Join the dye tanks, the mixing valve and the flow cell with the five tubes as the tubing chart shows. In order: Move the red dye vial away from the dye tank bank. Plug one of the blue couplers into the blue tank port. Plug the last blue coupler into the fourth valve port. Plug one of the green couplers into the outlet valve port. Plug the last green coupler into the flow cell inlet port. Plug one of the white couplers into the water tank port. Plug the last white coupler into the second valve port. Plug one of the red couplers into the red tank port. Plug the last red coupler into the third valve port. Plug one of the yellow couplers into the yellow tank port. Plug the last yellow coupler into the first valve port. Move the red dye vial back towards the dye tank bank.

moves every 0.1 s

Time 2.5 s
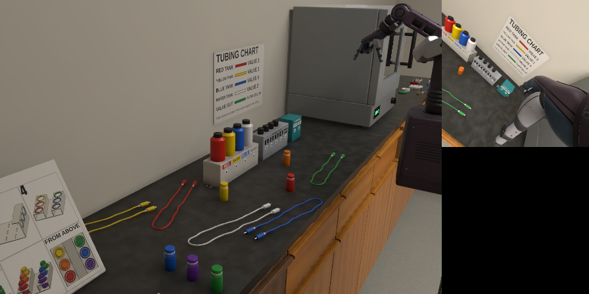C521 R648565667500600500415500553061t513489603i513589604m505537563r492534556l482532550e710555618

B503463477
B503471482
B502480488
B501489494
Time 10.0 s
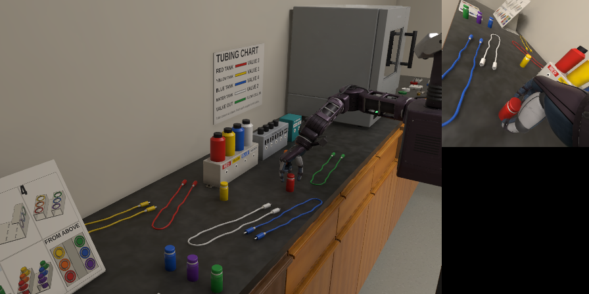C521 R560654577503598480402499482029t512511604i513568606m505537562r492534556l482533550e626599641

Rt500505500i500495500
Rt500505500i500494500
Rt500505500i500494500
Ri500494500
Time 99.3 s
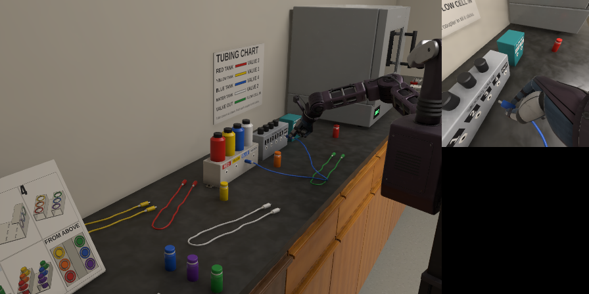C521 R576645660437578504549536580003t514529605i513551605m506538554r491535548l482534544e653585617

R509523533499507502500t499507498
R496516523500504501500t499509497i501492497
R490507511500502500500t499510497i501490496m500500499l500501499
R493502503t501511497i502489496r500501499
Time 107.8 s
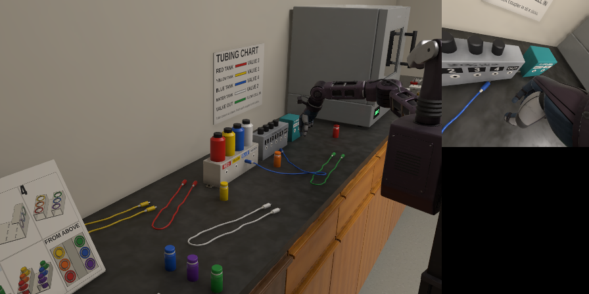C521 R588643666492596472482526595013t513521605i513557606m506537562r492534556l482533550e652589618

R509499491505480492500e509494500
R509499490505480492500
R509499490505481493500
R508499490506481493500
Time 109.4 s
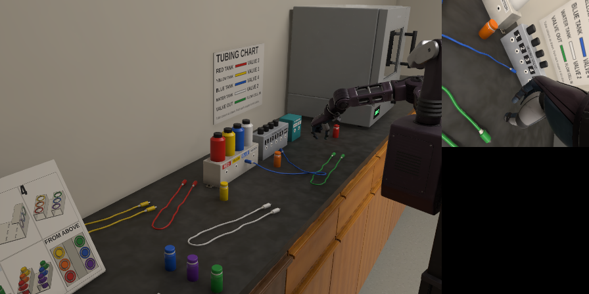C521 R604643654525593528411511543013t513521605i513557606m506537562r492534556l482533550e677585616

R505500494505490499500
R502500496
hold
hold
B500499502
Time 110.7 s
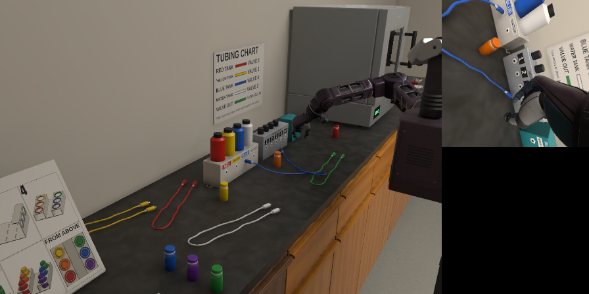C521 R582643657515592536402510515013t513521605i513557606m506537562r492534556l482533550e663586639

hold
hold
hold
hold
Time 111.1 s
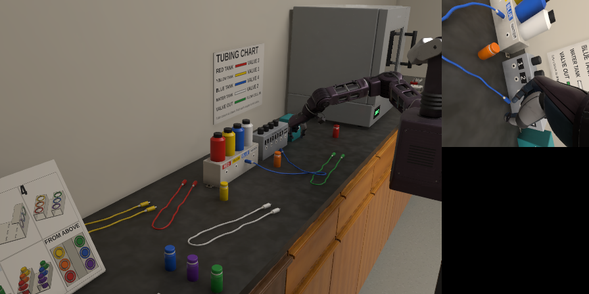C521 R579643656514592537401510513013t513521605i513557606m506537562r492534556l482533550e661586640

hold
hold
hold
hold
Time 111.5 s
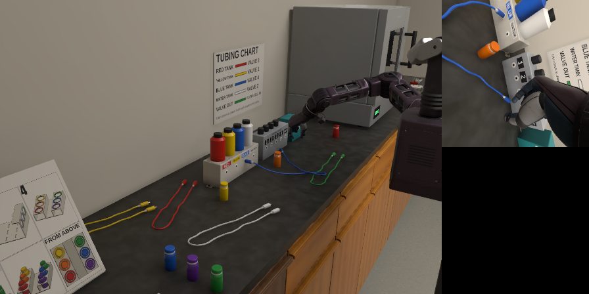C521 R580643657514592537401510513013t513521605i513557606m506537562r492534556l482533550e662586640

R499501499502496500500
R498503500504493501500
R496506501506489502500
R495507502507485502500
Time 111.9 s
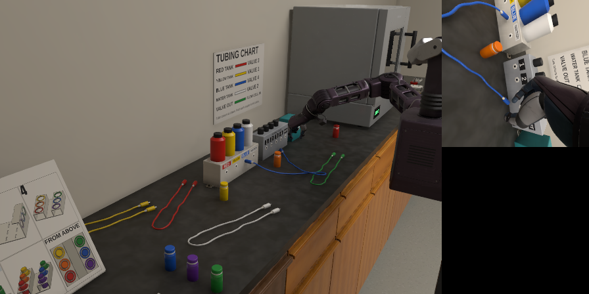C521 R579644657511591541401509507013t513521605i513557606m506537562r492534556l482533550e662587641

R494508502508483503500
R494508502508483503500
R495509502508483504500
R495508503508483505500
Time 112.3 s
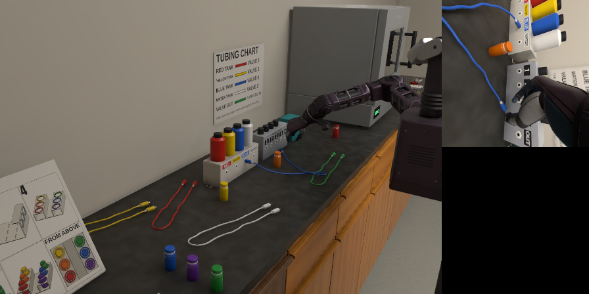C521 R576648659496585552402506483013t513521605i513557606m506537562r492534556l482533550e664590641

R495508503508483505500
R494508503508483505500
R495508503507484505500
R495508503506485506500
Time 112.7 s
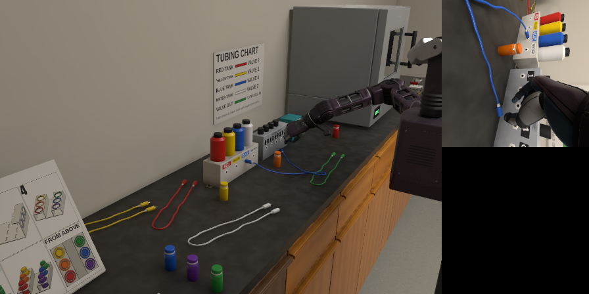C521 R573651661478579558408502462013t513521605i513557606m506537562r492534556l482533550e666593642

R496506502505487505500
R497504501504491504500
R498502499502495502500
hold
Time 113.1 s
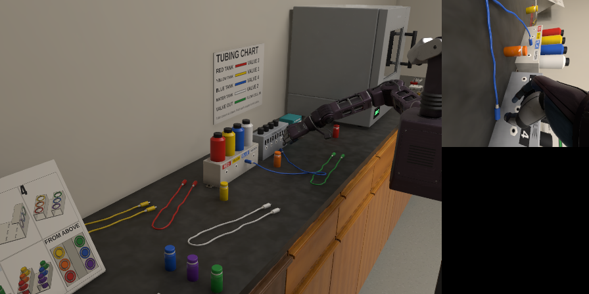C521 R572653662466574558414500450013t513521605i513557606m506537562r492534556l482533550e667594642

hold
hold
R497507505e494508501
R493514512500499500500e489511501
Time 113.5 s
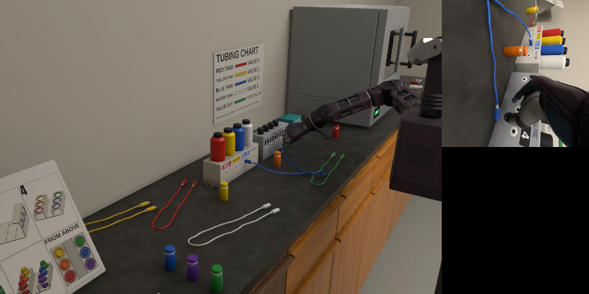C521 R571653662466574558414500449013t513521605i513557606m506537562r492534556l482533550e666595642

R491519514e486514501
R492519512e488515501
R495517507e492513500
R497514505e494511500
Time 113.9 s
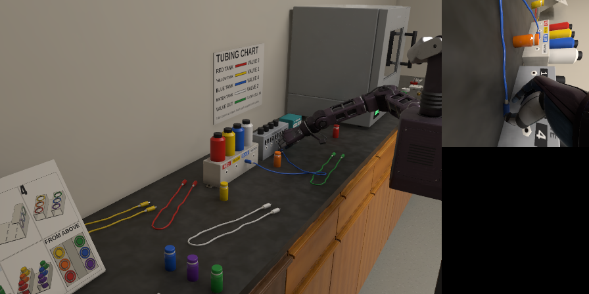C521 R568661668466574557414500448013t513521605i513557606m506537562r492534556l482533550e661600642

R499508502e497507500
Re499503500
hold
R500499498
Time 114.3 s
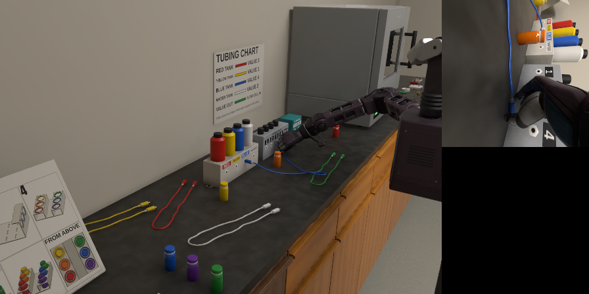C521 R568663669465574557414500448013t513521605i513557606m506537562r492534556l482533550e660601642

hold
hold
Rt500506500i500493500
hold
Rt500506500i501492500
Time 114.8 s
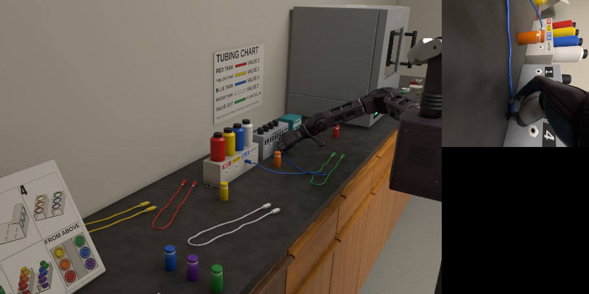C521 R568663669465574557414500449007t513525605i513553606m506537562r492534556l482533550e660601642

Rt500505500i501492500
Rt500503499i501495498
Rt501508497i502491496m500500499r500500498l500500499
Rt502513496i502488495m500500497l501500498
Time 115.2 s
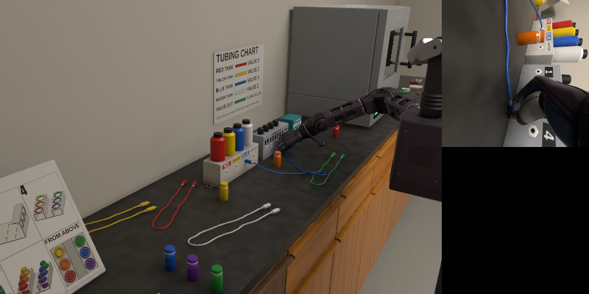C521 R568663669465574557414500449004t512526605i513549606m506537562r492534555l482533550e660601642

Rt501510497i501493497r500500497
Rt501507498i500495498m500500497l501500498
Rt501505499m500500497r500500498l500500498
R503500496500501499500i501495499r500500498l500500498
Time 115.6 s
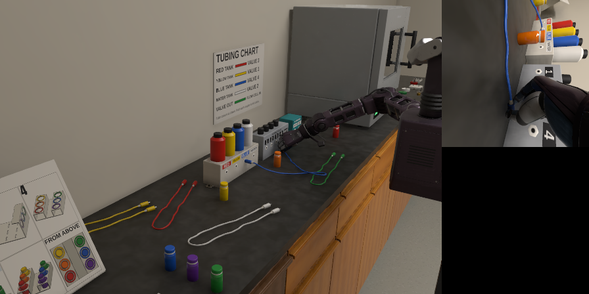C521 R568663669465574557414500449004t513527604i513549605m506537559r492534552l483533548e660601642

R507500494500503499500m500500497
R511500491500505500500t501506498r500501498l500501499
R513500490500506500500
R513500491500507500500t501507498i501493498l500501499
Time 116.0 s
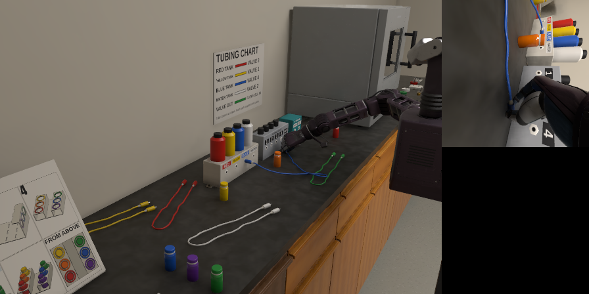C521 R570663667468574559412500452004t513527604i513550606m506537556r492534551l482533546e665604642

R513500492500507500500t501508498i501491497r500501499l500501499
R512500492500507500500m500500498r500501498l500501498
R512500491500506500500t501509497i502490496
R509499493500505500500t501510497r500501498
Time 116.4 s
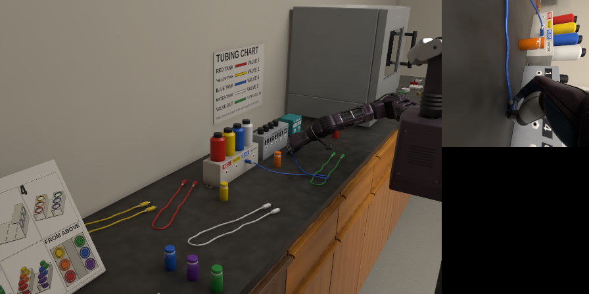C521 R576663664475574562408500462004t513527604i513549605m506537554r492535549l482535544e671607642

Rm500501499l500500499
Ri501491497m500501499
R500500499t501507498i500495499
Rt501506498i500496499m500500501r500500501l500500501
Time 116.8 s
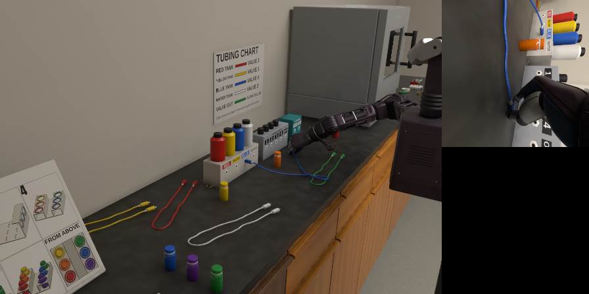C521 R577663663476575562407500464004t513527604i513549605m506538553r492536548l482535543e672608642

Rr500499501
Rt501505499m500499502r500499502l501499501
Rt501503499i501496499r500500501
Rt500501500i500499500m500500499r500501500l500500499
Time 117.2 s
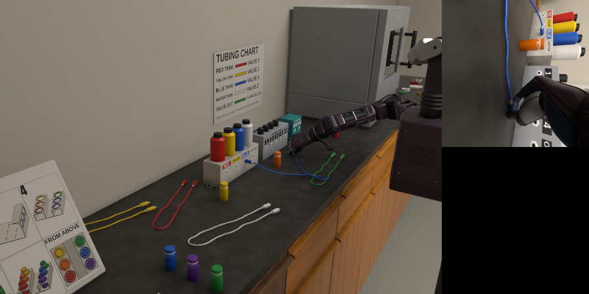C521 R577663663476575562407500464004t513527604i513550606m506537555r492535549l482534544e672608642

Rt500499500i500501500r500501499
Rt500497500i500504500
Rt500495500i500507500l500500501
Rt500494500i500508500m500501503r500500501
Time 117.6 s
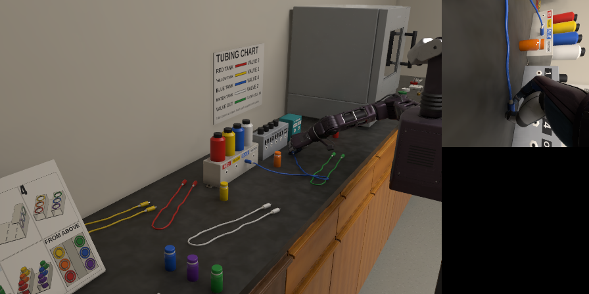C521 R577663663476575562407500464009t513524604i513553606m506538554r492536548l481535544e672608642

Rt500497500i499508499m500499504r500497503l501499504
Rm499500505r500498504l500499503
R500497499i500501500m499500505r500499502l500500503
R500488499500502500500i500498500m499500505r500500502l500500502
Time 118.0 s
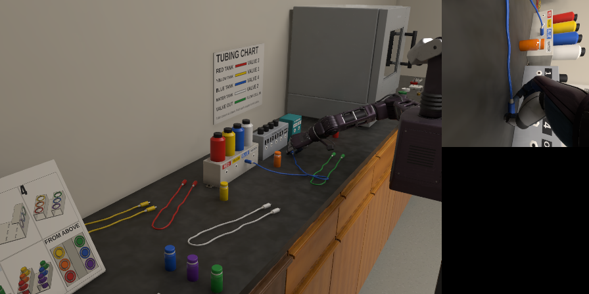C521 R577663663476575562407500464016t513521604i512560605m505537559r492534552l482534547e672608642

R500480498499504499500m500499503r500500502
R499481498497507499500i500498500m500500501
R498487498495509499500m500500501r500500502l500500501
R498491498494511499500
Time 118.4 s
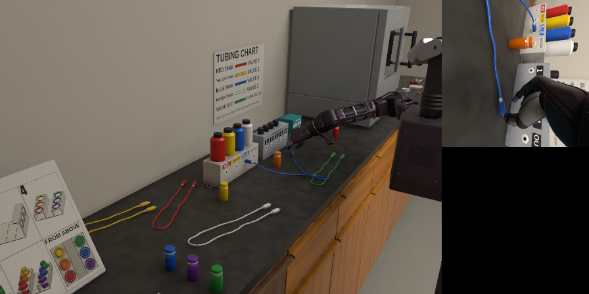C521 R577657663482577561404500472014t513521604i513558605m505537561r492534554l482534549e671605642

R498492498494512498500r500500502l501499501
R498492498495512498500
R498493499495511499500
R499494499495510500500
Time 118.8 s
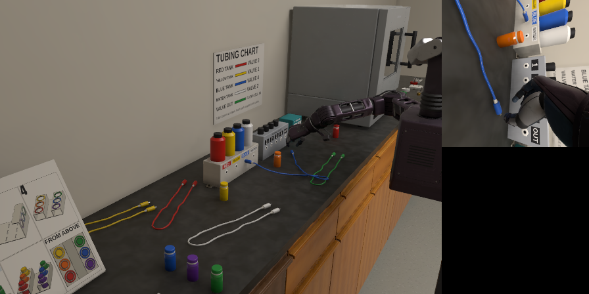C521 R577654662493582557401500487014t513521604i513558605m505537562r492534556l482533550e668604642

R499495499496508500500
R499496498498505499500
hold
hold
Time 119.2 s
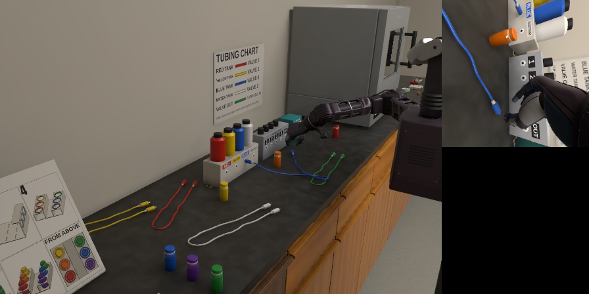C521 R577653662498584554400501495014t513521604i513558605m505537562r492534556l483533550e667604642

R500501499
R501508499500502501500
R501516499500504501500
R500520499501504500500e497505500
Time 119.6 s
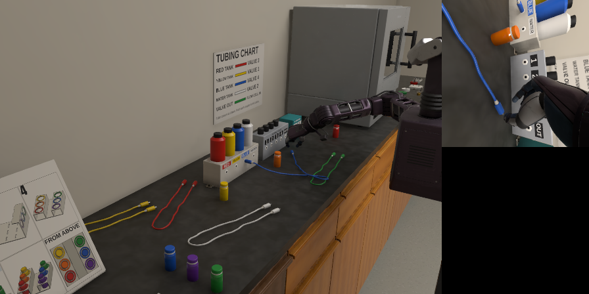C521 R577656662498584554400500497014t513521604i513558605m505537562r492534556l483533550e666605642

R500519499501503500500
R500516498
R500513498
R500507498
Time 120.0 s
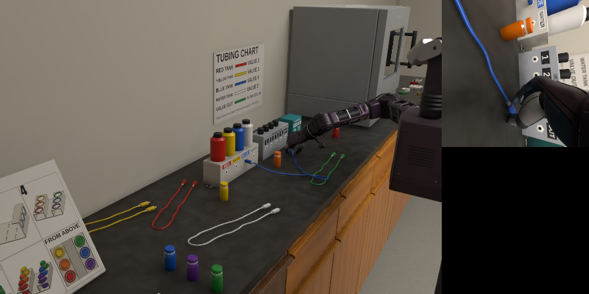C521 R577663662500584555400500500014t513521604i513558605m505537562r492534556l483533550e665608642

hold
Rt501501500i500499500
Rt501506499i501494499m500500499r500500499
Rt502511497i502489497m500500497r500500497l500500498
Rt502515496i502486496
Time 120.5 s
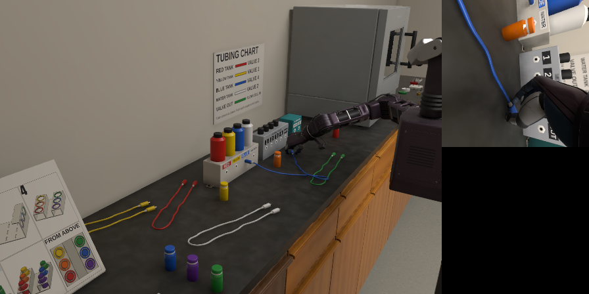C521 R577663662500584555400499500008t513525603i513554604m505537561r492534555l483533549e665608642

Ri501488497m500500497
R500501500m500500497r500500498l501500498
R500502500t501508498r500500498
Rt501509498i502490497m500500497r500500498l500500498
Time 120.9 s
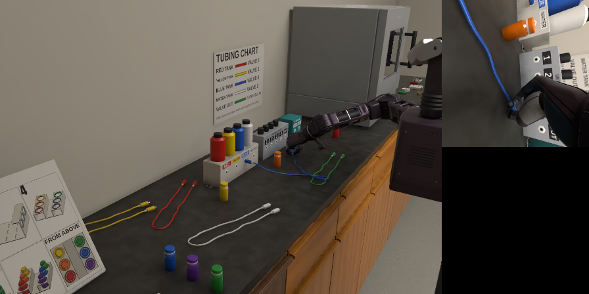C521 R577663662499584555400499500002t513529603i513550604m505537557r492534552l483533547e665608642

R501500500t501510497r499500498l500500498
R501494500t501511497i502490497m500500498r499500498
R500486500m500500498r500500498l500501498
R500479499500496500500t501508498i501491497r500501498
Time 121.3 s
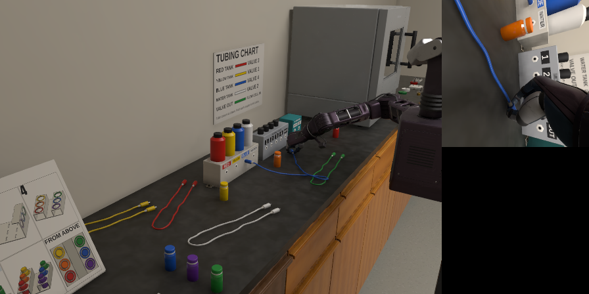C521 R577662662500584555400500500002t513529603i514551604m505537555r492534550l482533545e665607642

R501476498499491499500t501504499i500495499m500501498
R503480499499485498500t501502499i500497499m500501499l500501499
R504486500499482498500m500501500r500501500l500501500
R504491500499480498500t500504499i500495499m500500501
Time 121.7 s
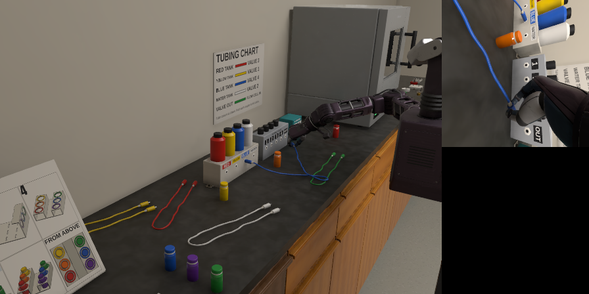C521 R578654662492584553402502483004t513528603i513551605m505538553r492535548l482534543e669603642

R503493500498481498500t500506499i501494499
R502493500499483498500
R501494500499487499500t500504499i501495498
R501497499500492499500t500504499
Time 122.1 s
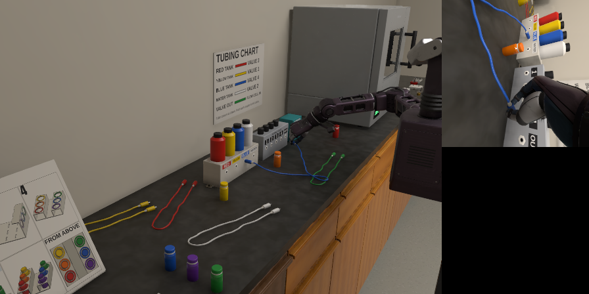C521 R579652663483586549408503461003t513529604i514551605m505537554r492535548l482535544e671601642

R501498499500496500500
Rt500505499m500500501
hold
R500500498
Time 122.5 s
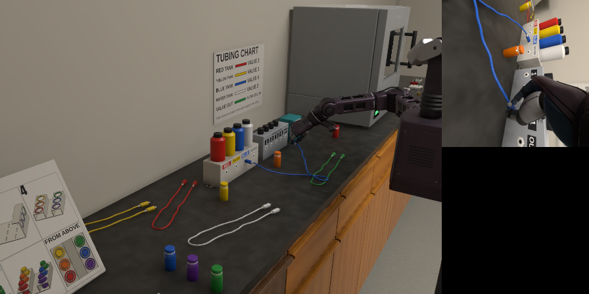C521 R579651663481586548409503458003t513528604i513551604m505537555r492535548l482535544e672601642

R500500498500499499500
R501499499500496499500
R502498501500493499500e499497500
R503498502500488498500
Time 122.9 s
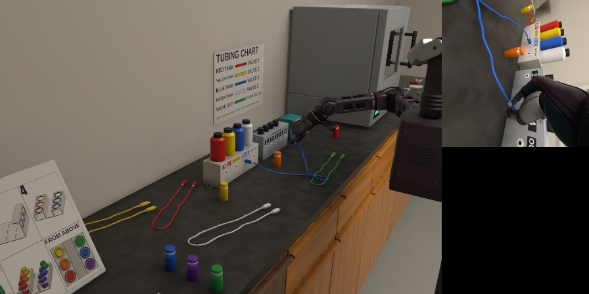C521 R579651663480586547412504454003t513529604i513551604m505537555r492535548l482535544e671601642

R503498502499485497500
R503498503499482497500
R503496503500482498500
R504497504501481499500
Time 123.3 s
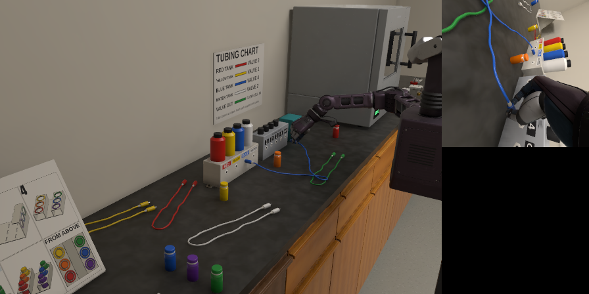C521 R580651664473587541424507435003t513529604i513551604m505537555r492535548l482535544e670602642

R503497505502481499500
R500500508503483501500t499505498
R495502510504486504500
R490505511504491503500
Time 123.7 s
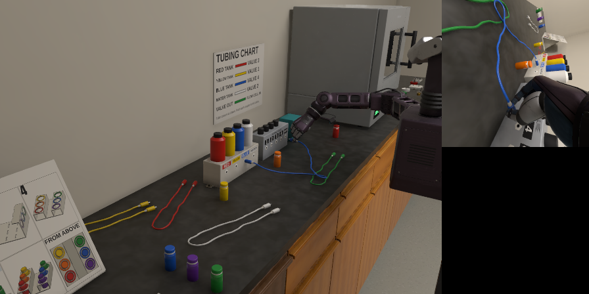C521 R580651667463585536441508420003t513529604i513551604m505537555r492535548l482535544e667604642

R486506511503496502500
R489504507
hold
hold
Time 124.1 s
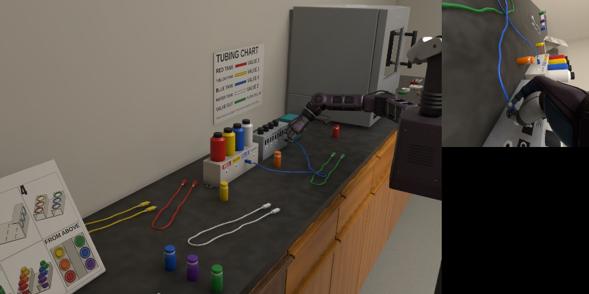C521 R576653671460584537443509418003t512529604i513551604m505537555r492535548l482535544e661606642

hold
hold
hold
hold
R499498500500498499500
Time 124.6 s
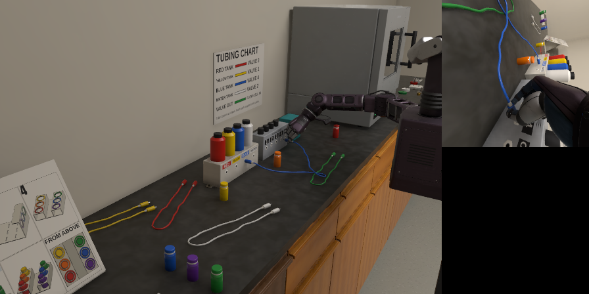C521 R576652671460584537443509418003t512529604i513551604m505537555r492535548l482535544e661606642

R498498501499497499500
R496498502499496499500
R496500502499496499500
R495499502500497498500
